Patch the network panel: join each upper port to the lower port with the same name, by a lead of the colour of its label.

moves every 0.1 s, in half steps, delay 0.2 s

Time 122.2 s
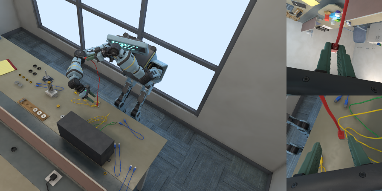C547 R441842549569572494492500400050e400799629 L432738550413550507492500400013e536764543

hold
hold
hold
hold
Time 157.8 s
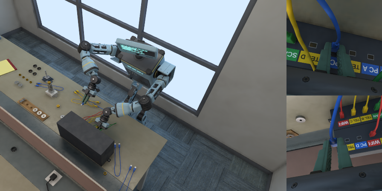C547 R418851544459569441582500443013e408782639 L450883488461573443583500444013e543818526

L486504471
hold
hold
L495502485499500501500
L503500497
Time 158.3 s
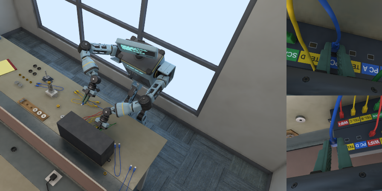C547 R418851544459569441582500443013e408782639 L450883488462573444583500444013e543818526

L501498499
L500498497500498500514
hold
hold
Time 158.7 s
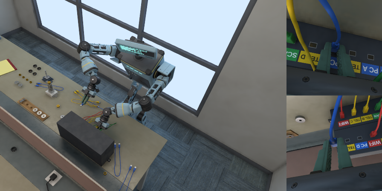C547 R417851543459570441582500443013e408782639 L450883488461573443583501444013e544818525

hold
L501498501
L509482514
L518462527
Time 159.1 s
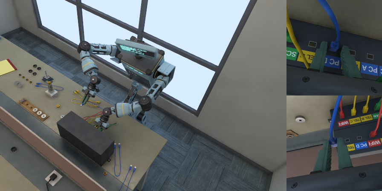C547 R418851543459569441582500443013e408782639 L450883488462573443583501445027e544818525

L527442538e531456477
R504500498 L534430546e534446477
R516502488 L537422552e533446481
R530508473 L540418555e536446484
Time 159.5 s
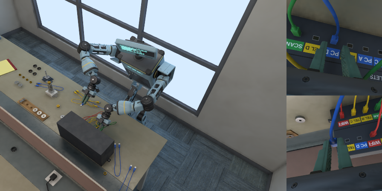C547 R418851543459570441582500443013e408782638 L455873495461573443583501444027e550810521

R542516454 L551420548
R542524438 L566430538501502499500
R520526427 L585450523501504499500
R496528427e531526445 L600470509501508499500e602474479
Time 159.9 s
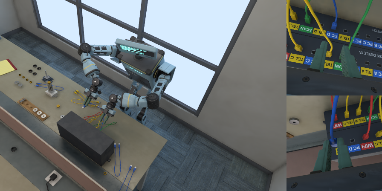C547 R425854535459570441582500443013e413784627 L465855506461573443583501444027e561799517

R481524440e522520461 L606486499503510497500e612484483
R477516460499500501500 L610492494503512497500e624490491
R484508482 L610494494503514497500e629494501
R494500495 L607494495503514497500
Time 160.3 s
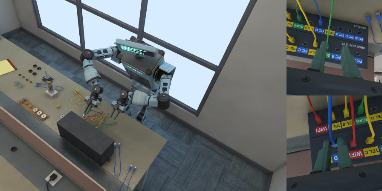C547 R424859521459570441582500443013e418789617 L486849507459574446579500439027e585795513

L603498493503514497500
L592498494503512497500
L575498495503510497500
L556498497503510497500
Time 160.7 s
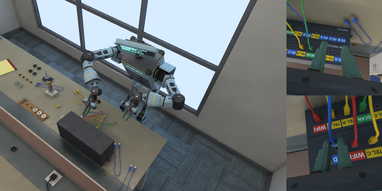C547 R423860520459569441582500443013e419789617 L510848506455575452572500431027e612796518

L531498498
hold
hold
hold
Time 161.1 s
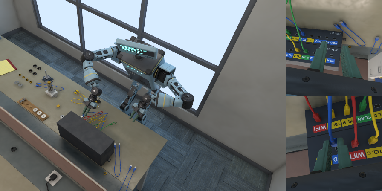C547 R423860520459569441582500443013e419789617 L520848505453576456568500427027e622798521

R492498490499500501500
R488494481496500502500
R488496478
R489498482
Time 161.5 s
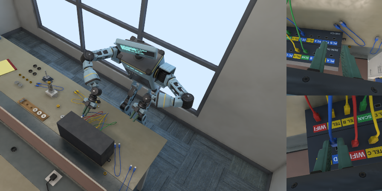C547 R422859518458569440582500443013e419790617 L520848505453577456568500427027e622798521

R489500485499500501500
R489502485
R486502482499500501500
R481502480497500503500
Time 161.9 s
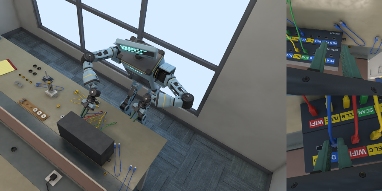C547 R420859514458568439582499443013e420792615 L520848505453577456568500427027e622798521

R482506478493500505500
R480508477492502506500
R484506482499502501500e508502491
R482504484506500497500e509494490 Le501494499
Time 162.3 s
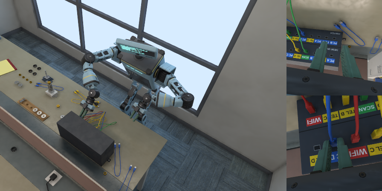C547 R418859512457565438582499443013e421794614 L520848506453576456568500427027e622798521

R482504484506500497500
hold
hold
hold
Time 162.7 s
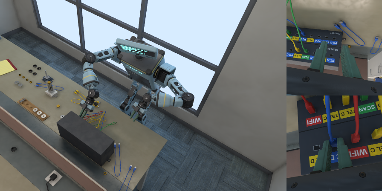C547 R418859512459569441582499443013e422792613 L520847506453576456568500427027e622797521

R481504480
R480504477
R479504476
hold
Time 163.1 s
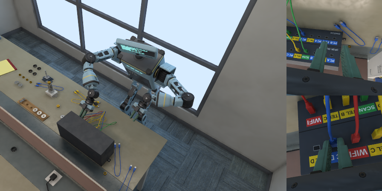C547 R418859512459570441582500443013e422792613 L520847506453576456568500427027e622797521

hold
R490502491496500502500
R499500501497500500500
R500500503500500500500
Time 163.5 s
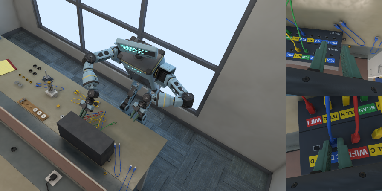C547 R418859512460570441582499443013e422792613 L520848506453576456568500427027e622797521

R500500500500500500514
R499500499
hold
hold
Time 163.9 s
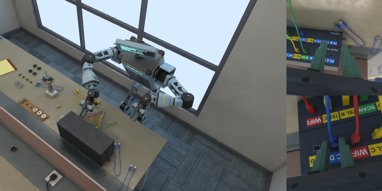C547 R418859512460570441582499443027e421792613 L520848505453577456568500427027e622797521

R502498504 L499500499500502500500
R511482515 L493500499500512500500
R520464532e490464523 L486500501500522497500
R525452553e485450535 L477500501500528494500
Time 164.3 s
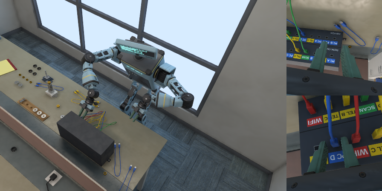C547 R419858513460570441582499443027e420791615 L519848505452577458566500424027e622797521

R523452570 L472500501500532494500
R517462588503498497500 L470500500500536494500
R509472600504494496500 L470498500500538494500
R500486608506490497500e459478593 L469498502498538493500
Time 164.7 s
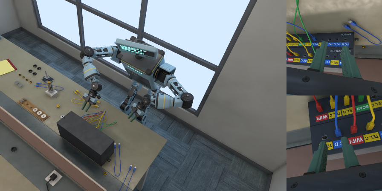C547 R424848528460570441583499444027e415781626 L513848505446579470546497411027e619796521

R493498609506488497500e457500601 L467500500497536494500
R490504610506488497500e455520613 L469500499497536494500
R486506608506488497500e463528615 L470500500497538494500
R487508601506488497500e470538616 L470500500497538494500
